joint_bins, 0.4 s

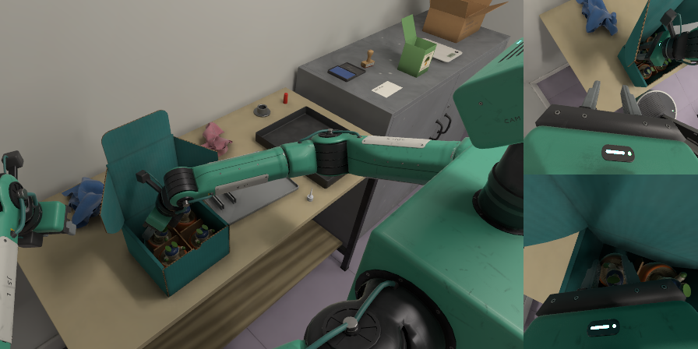R joints 68 -7 -84 60 -130 62 41, 689 209 95, 40 28 -87, 51 -86 -4, 40. L joints 69 70 -57 99 -87 76 -12, 626 415 311, 35 -33 -88, -63 -78 4, 40. Torso joints 695. Base. Camera 31 467 906, 52 -52 -68, -68 -74 4

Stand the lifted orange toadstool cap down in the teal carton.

127 134 126 140 124 130 133 92 128 128 128 128 128 128 128 92 128 128 128 128
